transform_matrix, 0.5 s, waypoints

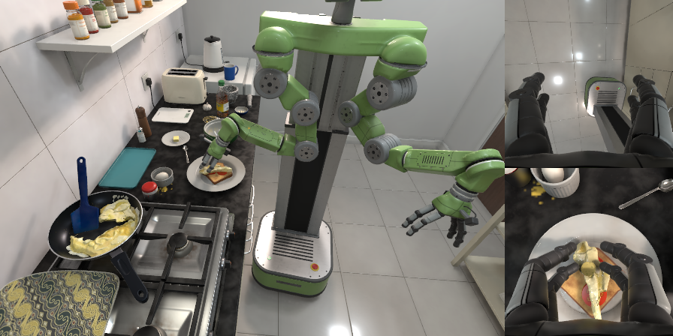R 102 -460 64, 4 -50 -86, -100 -9 0, 34, tips 18 -25 147, 18 25 147, -18 25 147, -18 -24 146. L 379 372 165, 19 -16 -97, 7 -98 18, 126, tips 18 74 147, 18 -74 147, -18 -74 147, -18 74 147. Base. Camera 992 -84 848, -75 -14 -65, -20 98 2
right matrix: 0.079 -0.996 0.044 0.102 -0.861 -0.091 -0.501 -0.460 0.503 0.002 -0.864 0.064; gripper: 0.034; thumb: 0.018 -0.025 0.147; index: 0.018 0.025 0.147; middle: -0.018 0.025 0.147; ring: -0.018 -0.024 0.146
left matrix: 0.979 0.066 0.191 0.379 0.098 -0.982 -0.161 0.372 0.177 0.176 -0.968 0.165; gripper: 0.126; thumb: 0.018 0.074 0.147; index: 0.018 -0.074 0.147; middle: -0.018 -0.074 0.147; ring: -0.018 0.074 0.147
base: 0.000 0.000 0.000

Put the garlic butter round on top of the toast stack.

right matrix: 0.079 -0.996 0.044 0.103 -0.843 -0.090 -0.531 -0.470 0.532 0.005 -0.846 0.094; gripper: 0.040; thumb: 0.018 -0.029 0.147; index: 0.018 0.029 0.147; middle: -0.018 0.029 0.147; ring: -0.018 -0.029 0.146
